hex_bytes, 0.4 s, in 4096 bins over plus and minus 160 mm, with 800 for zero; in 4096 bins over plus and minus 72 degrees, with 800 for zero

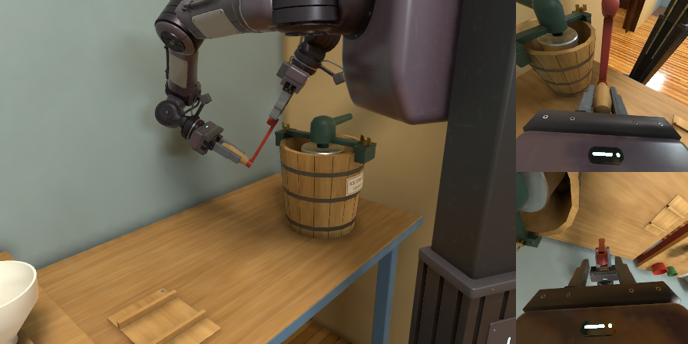R 43 205 1000, -49 86 11, -23 0 -97, 48. L -61 325 1024, 84 50 -20, -23 0 -97, 27. Base. Camera 573, -1 34 94, 100 2 0

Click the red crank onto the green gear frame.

80A7FB9647FC7FB802913800800800800800800DDD800800800
